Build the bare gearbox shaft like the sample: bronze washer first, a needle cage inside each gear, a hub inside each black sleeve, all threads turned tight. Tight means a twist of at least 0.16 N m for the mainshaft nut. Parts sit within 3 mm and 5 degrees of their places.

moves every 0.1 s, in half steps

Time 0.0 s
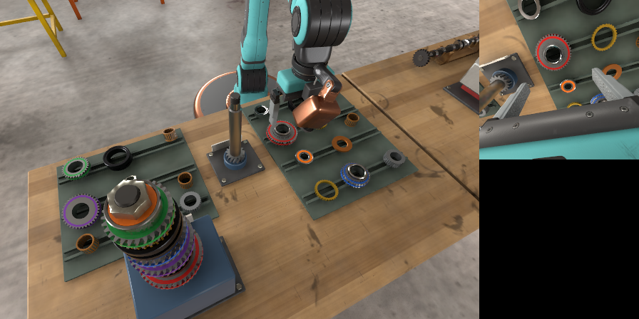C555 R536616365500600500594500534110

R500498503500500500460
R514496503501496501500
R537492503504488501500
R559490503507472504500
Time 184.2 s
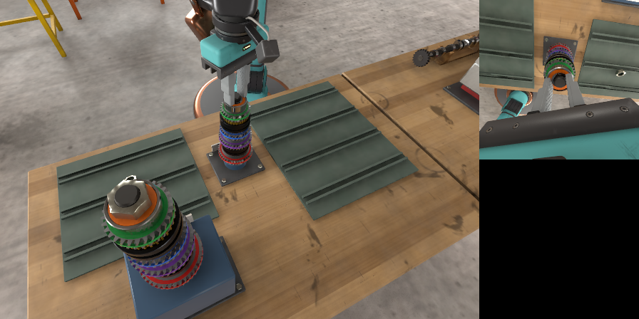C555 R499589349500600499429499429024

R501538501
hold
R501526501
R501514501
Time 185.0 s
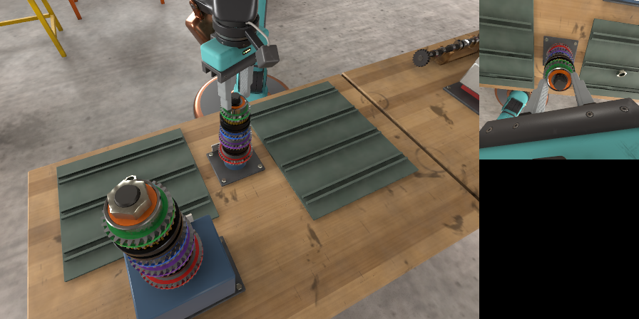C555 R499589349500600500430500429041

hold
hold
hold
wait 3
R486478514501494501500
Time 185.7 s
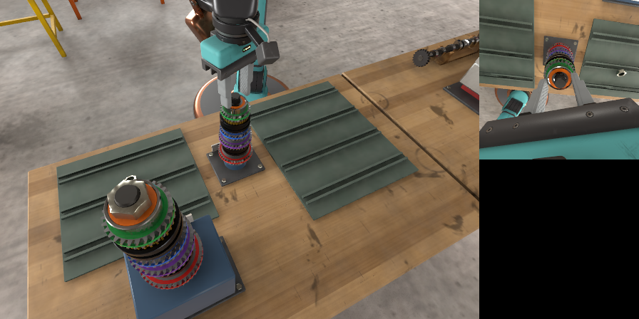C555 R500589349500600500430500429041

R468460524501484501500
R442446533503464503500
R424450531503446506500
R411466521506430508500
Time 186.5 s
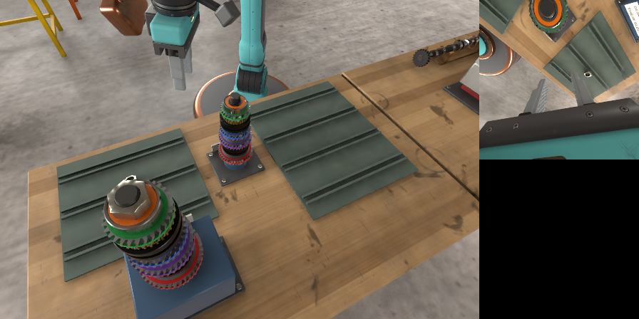C555 R475581354492600501488500401041

R421532483499416513500
R426536483497416511500
R429538480494416511500
R433542479494416511500
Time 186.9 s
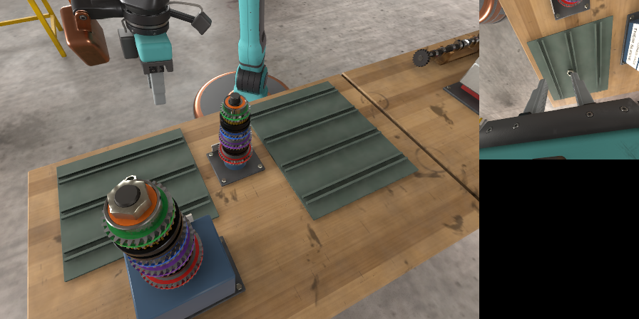C555 R461587350487599495538500408041

R436542479492416511500
R441546478492416509500
R442548479490416507500
R443552478490416507500
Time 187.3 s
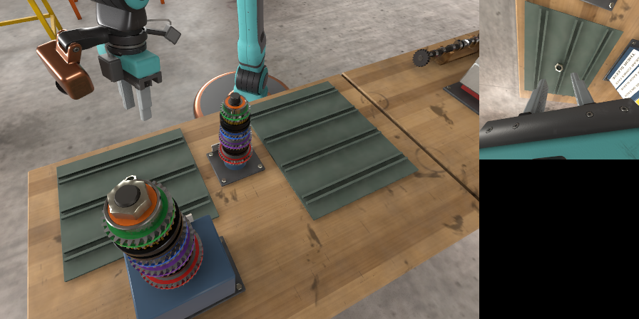C555 R449597346488598482583500443041

R445554479489416506500
R446558478487416504500
R448562479486416503500
R450570479487418501500
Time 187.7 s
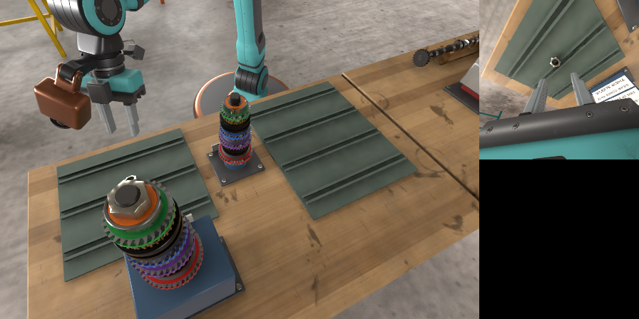C555 R439608341498596472600500491041

R456576479489418500500
R469582477490424499500
R482584479490434499500
R494570483493454499500
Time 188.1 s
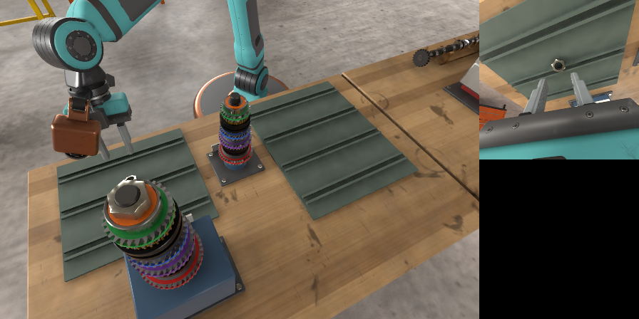C555 R434623337512594468594500535041

R501554487496474499500
R504530493
hold
hold
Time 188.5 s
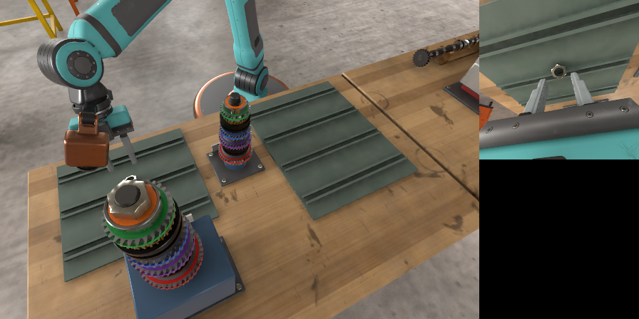C555 R434628336515594468591500542041

hold
R503516494496498499500
R506534489493496499500
R508552483
R511552483
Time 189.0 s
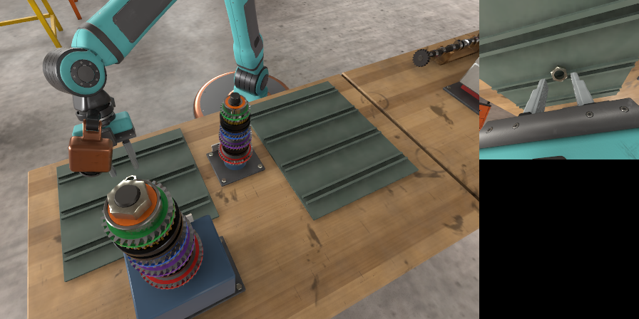C555 R434633334516593466590500543041

R510540484
R507526490
R503512497
hold
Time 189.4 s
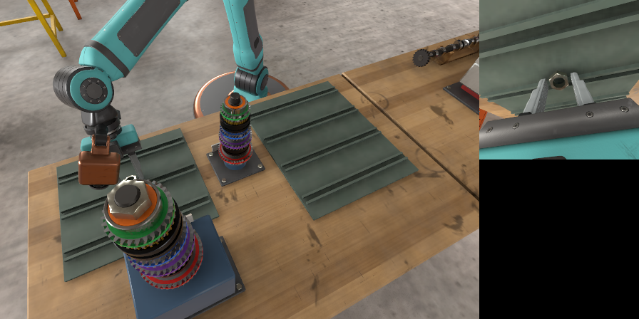C555 R436639331516593466590500543041

hold
hold
R500496503500500500493
hold
hold
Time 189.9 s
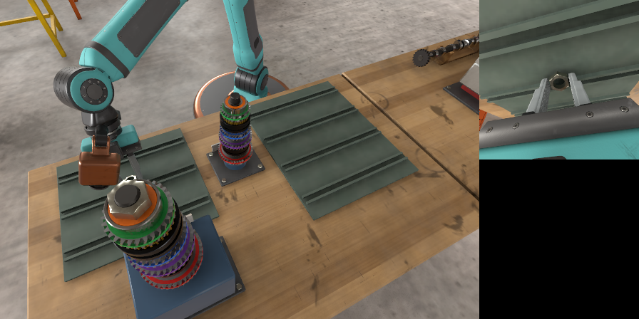C555 R436640331516593466590500543034

R501496501500500500493
hold
R501496501500500500493
hold
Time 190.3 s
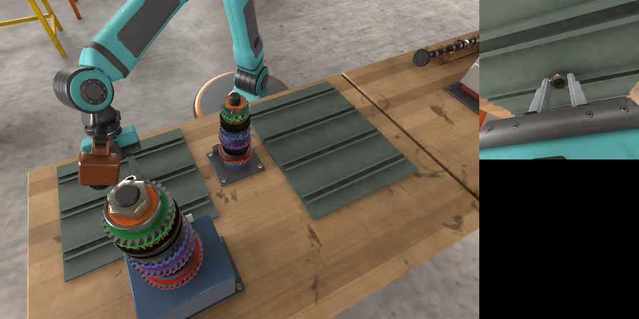C555 R436640331516593466590500543029

hold
R501494504500498500500
R501472507500496500500
R506442511501490501500
R520408517504476504500
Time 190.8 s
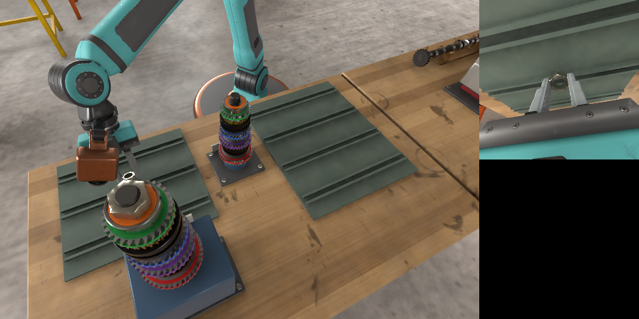C555 R436634332517593467589500547029

R538388518508458506500
R564378521511440508500
R581378521514428511500
R595384524514422514500
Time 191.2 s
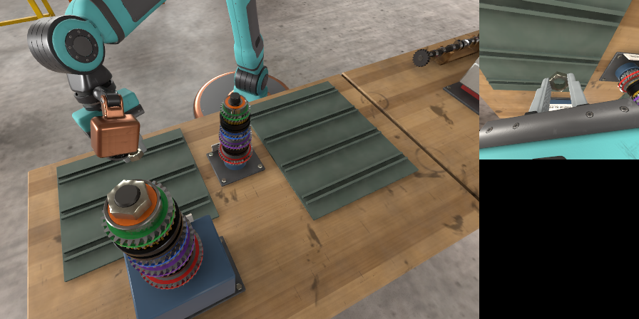C555 R447614335521596480567501575029

R598392524513420516500
R602402525510418516500
R603408527509418517500
R608414528506418520500
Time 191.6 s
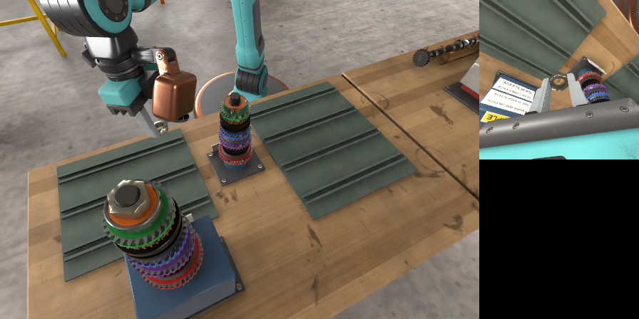C555 R464598339516599495524501597029

R610416531503418520500
R619420534500420520500
R623424538499424518500
R619444536499436516500
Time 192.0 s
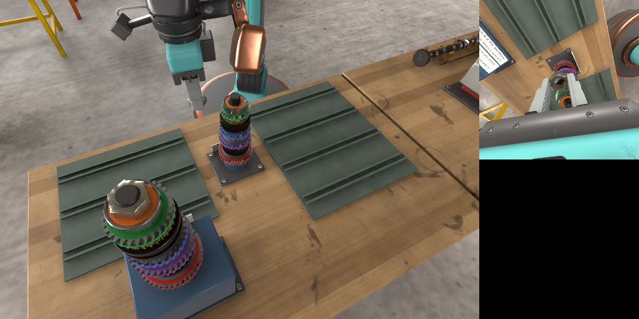C555 R481586344506600500481501598029

R608464534497450511500
R585486525499468507500
R561496518
R535500510500494500500
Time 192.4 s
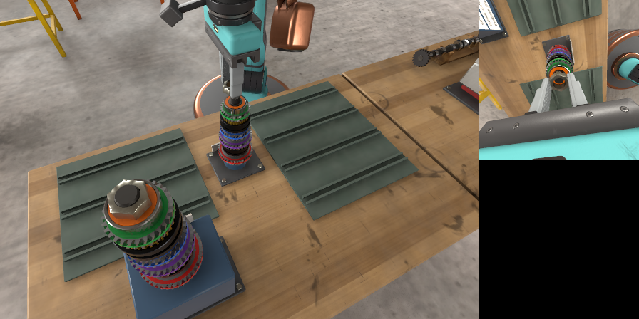C555 R498582349500600500458500591029

hold
hold
hold
R501510504
R501524504
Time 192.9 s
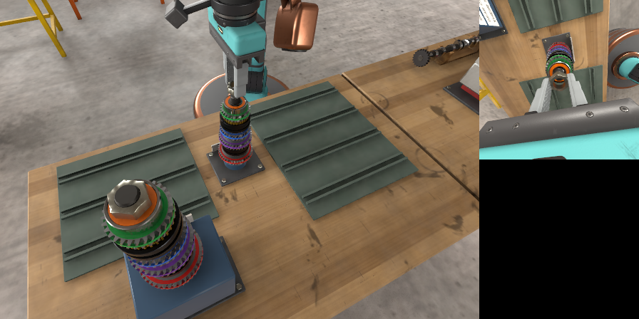C555 R499582349500600500458500591029

R501532504499500501500
R500528503
hold
hold
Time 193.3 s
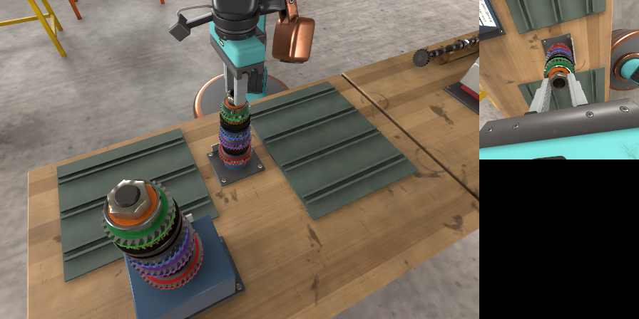C555 R499587349500600500458500591030

hold
R501500504500546500500
R501498504500592500500
R501498504500630500500
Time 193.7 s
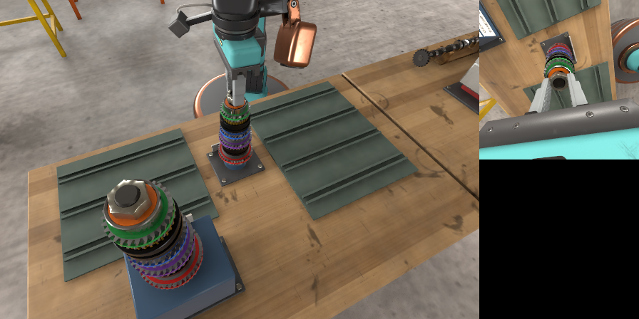C555 R499587349500600500479500598029

R501498504500638500500
R501498504500638500500
R501498504500638500500
R501498504500638500500
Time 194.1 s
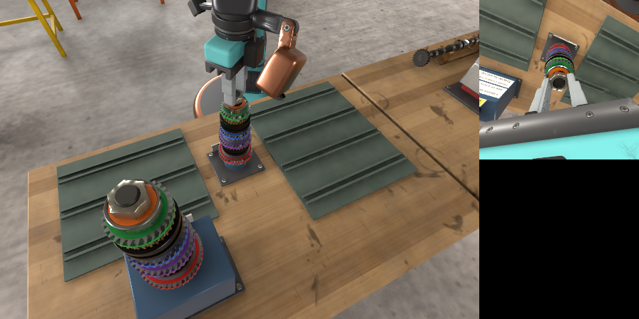C555 R499587349500600500549500587029

R501498504500638500500
R501498504500638500500
R501498504500638500500
R501498504500638500500
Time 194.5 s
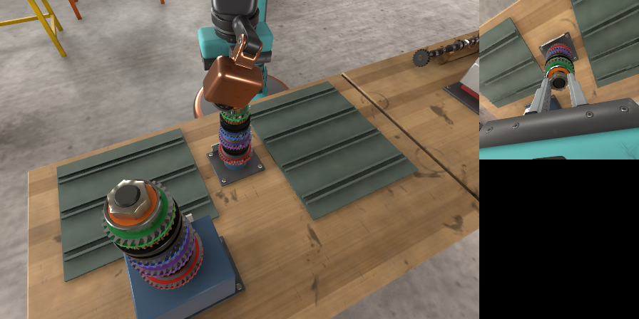C555 R499587349500600500599500512029

R501498504500638500500
R501498504500640500500
R503498503500640500500
R503498503500640500500
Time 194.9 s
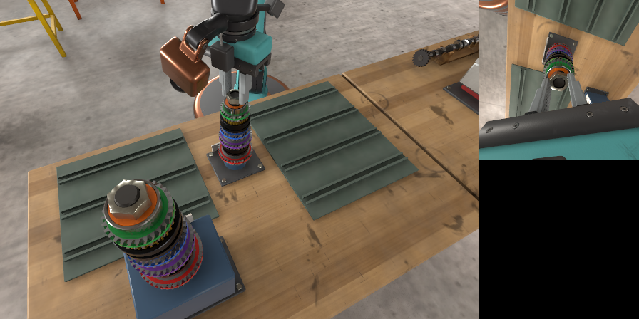C555 R499587349500600500575500434029

R503498503500638500500
R503498503500638500500
R503498503500636500500
R503498503500638500500
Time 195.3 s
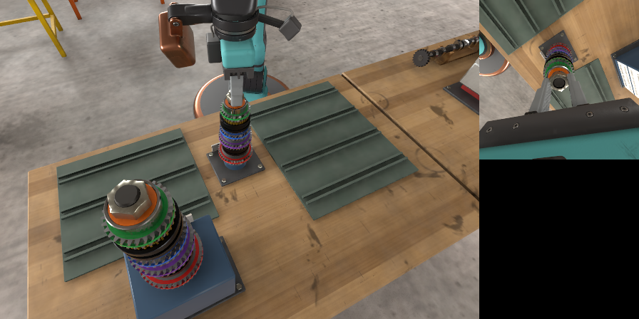C555 R499587349500600500502500400029

R503498503500638500500
R503498503500638500500
R503498503500638500500
R503498503500632500500
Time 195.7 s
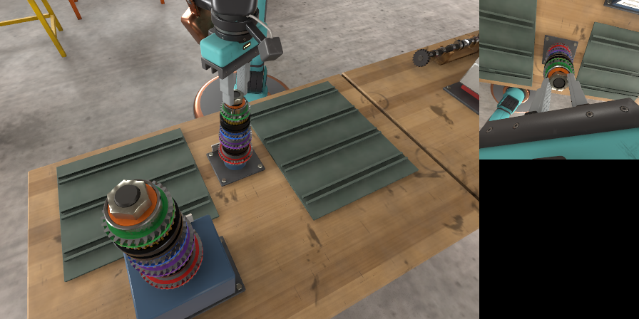C555 R499588349500600500427500432029

R503498503500596500500
hold
hold
R503498503500502500500
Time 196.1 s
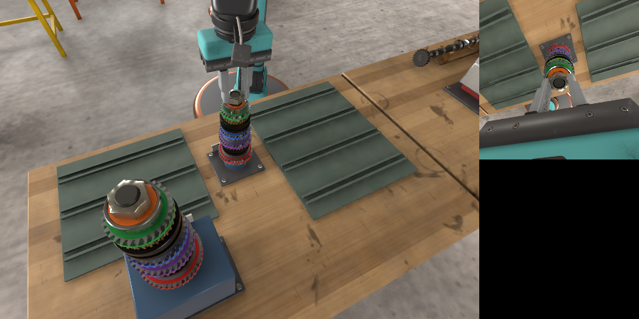C555 R499588349500600500405500468029

hold
hold
R503498503500500500513
hold
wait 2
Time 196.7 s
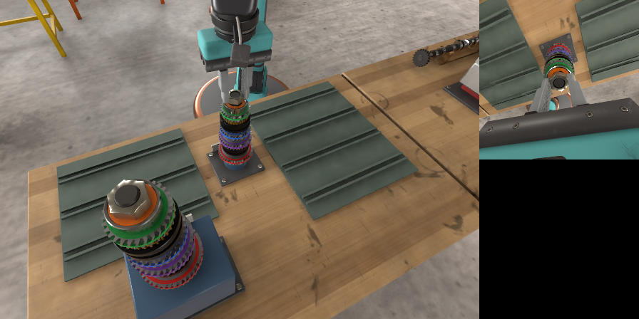C555 R499588349500600500405500469029

hold
hold
R500498503500494500500
R500498503500456500500
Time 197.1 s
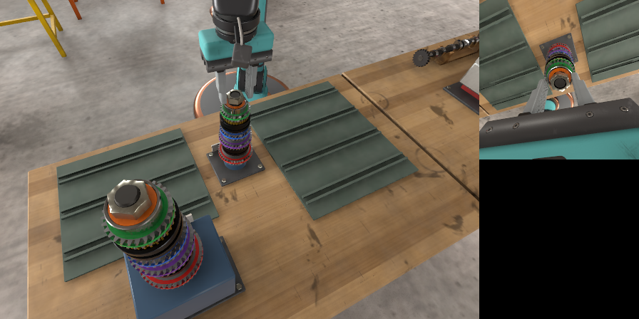C555 R500588349500600500405500468042

R500498503500412500500
R501496504500378500500
R501496504500366500500
R501496504500364500500
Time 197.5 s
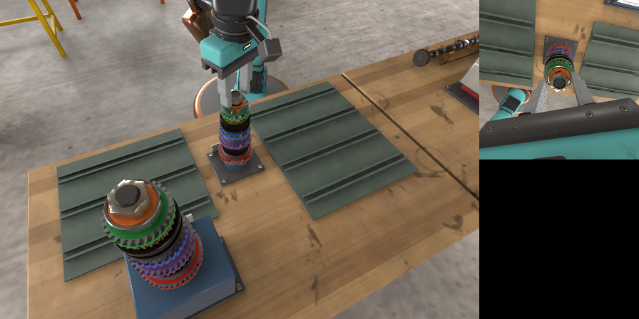C555 R499588349500600500441500419042

R503498503500362500500
R501498501500362500500
R500496503500364500500
R500496503499364501500
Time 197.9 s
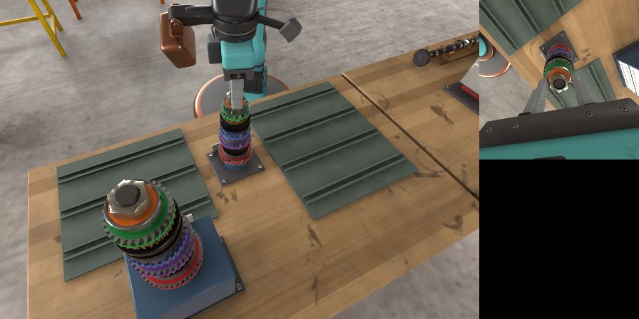C555 R499588349500600501520501402042

R501496504497364500500
R501498504499362499500
R501498504500364500500
R500498503500364500500
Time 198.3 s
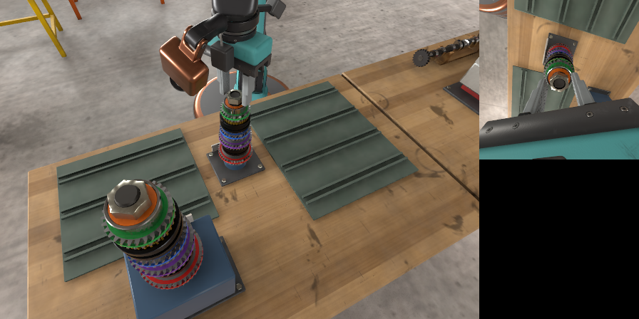C555 R499588349500600501580500440042

R501496501500364500500
R500496503499362499500
R500496503499362499500
R500498503499364499500
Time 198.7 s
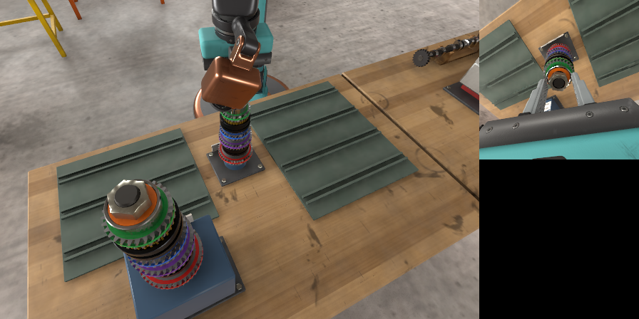C555 R499588349500600501598500519042

R500496503500364500500
R501498501500364500500
R501496501500362500500
R503498503500364500500
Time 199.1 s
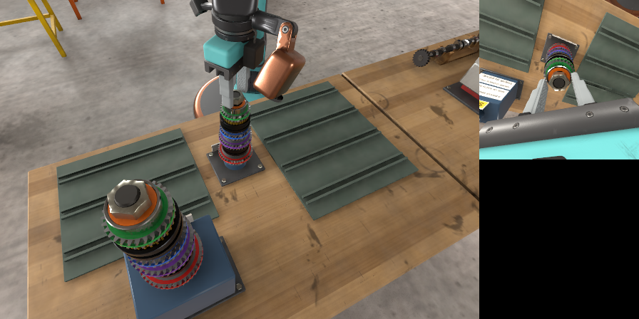C555 R499588349500600500543500590042

R501496504500364500500
R501498504500364500500
R500496503500362500500
R501498501500364500500
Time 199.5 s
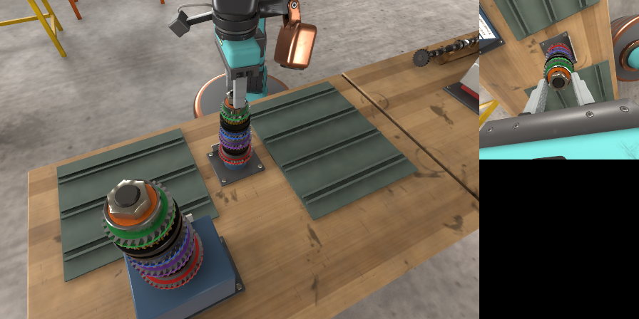C555 R499588349500600500463500593042

R501498501500396500500
R501498501500442500500
hold
hold
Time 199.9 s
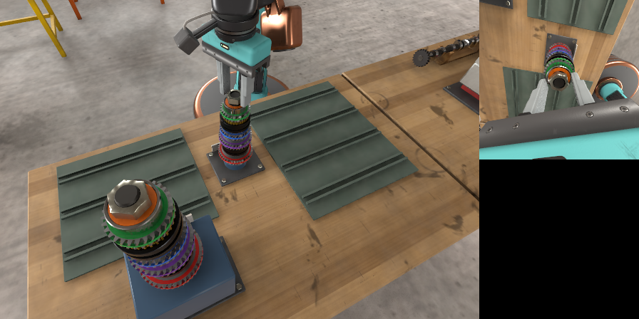C555 R499588349500600499425500566042

R501496504500500500500
hold
hold
R501498501500500500493
R501498501
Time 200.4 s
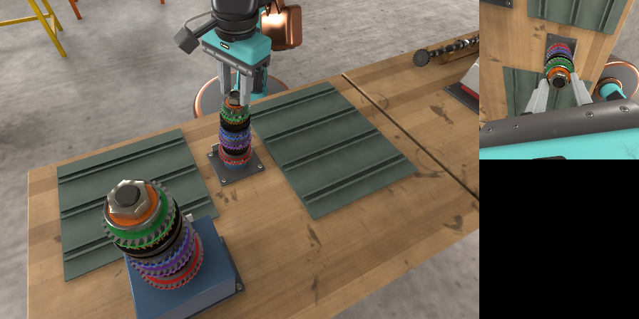C555 R499587349500600500425500566035

R501498501500500500493
hold
R501496504500500500493
hold
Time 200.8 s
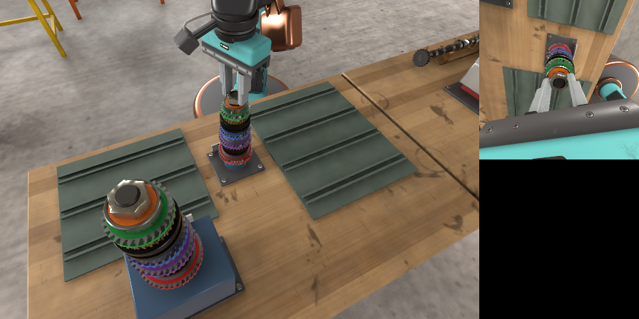C555 R499588349500600500425500566030

R501496504500502500493
R501496504500534500500
R503496503500578500500
R503498503500616500500
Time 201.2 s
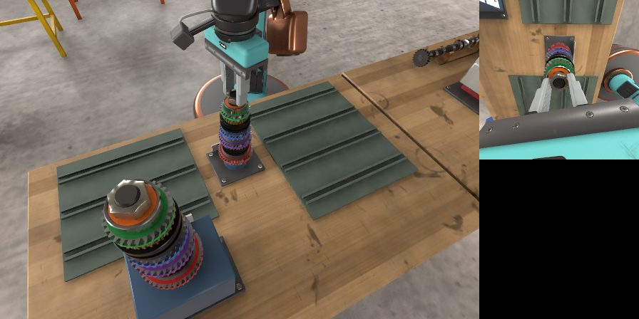C555 R499588349500600500438500578029

R503498503500634500500
R501498504500638500500
R501498504500638500500
R501498504500636500500
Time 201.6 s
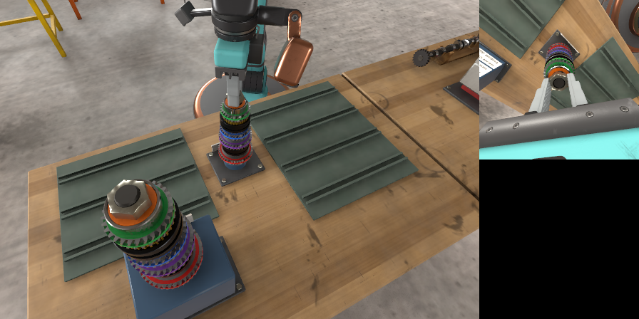C555 R499588349500600500524500597029

R501498504500636500500
R501498504500638500500
R501498504500638500500
R501498504500638500500
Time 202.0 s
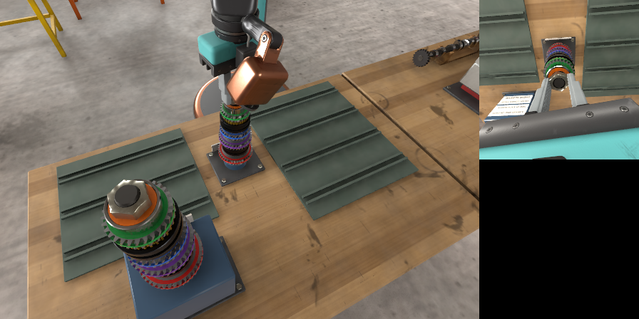C555 R499588349500600500583500556029

R501498504500638500500
R501498504500638500500
R503498503500638500500
R503498503500636500500
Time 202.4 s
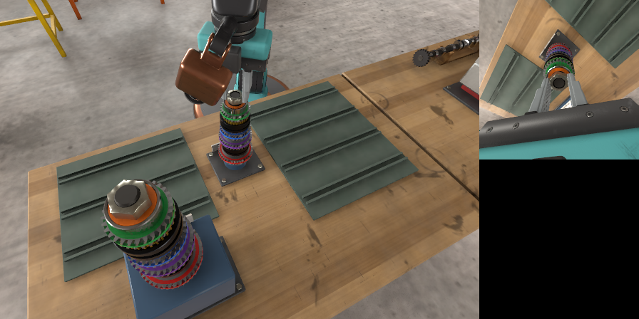C555 R499588349500600500594500467029

R503498503500636500500
R501498504500636500500
R501498504500638500500
R501498504501638499500
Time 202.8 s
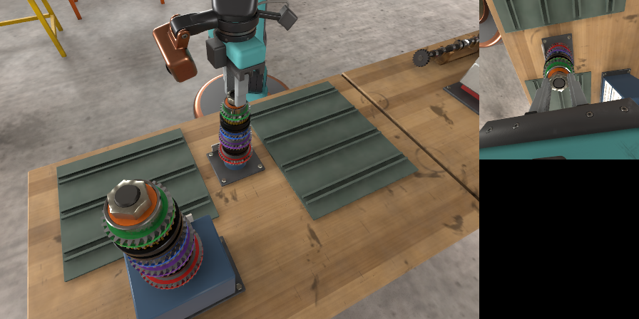C555 R499588349500600500539500408029

R501496504501638499500
R501496504500636500500
R503496503500636500500
R503496503500638500500
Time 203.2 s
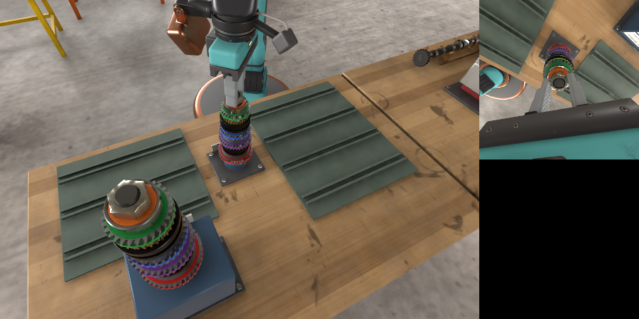C555 R499588349500600500459500409029

R503498503500638500500
R501498504500638500500
R501498504500612500500
R501498504500568500500
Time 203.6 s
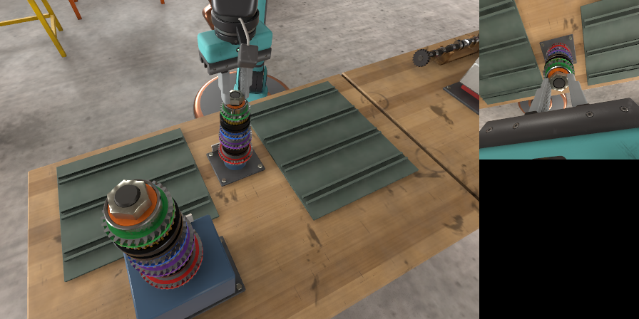C555 R499588349500600500407500463029

hold
hold
hold
R503496503500500500513
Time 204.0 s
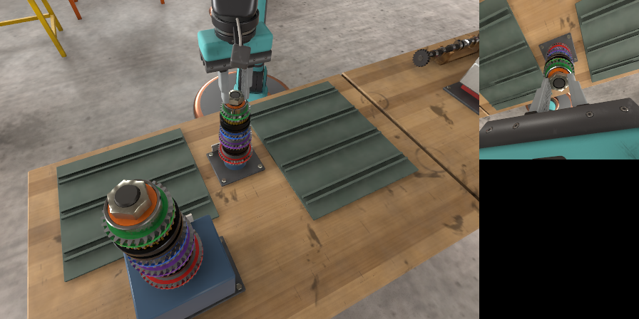C555 R499588349500600500405500469033

hold
hold
R500498503
R500498503500492500500
R500498503500452500500
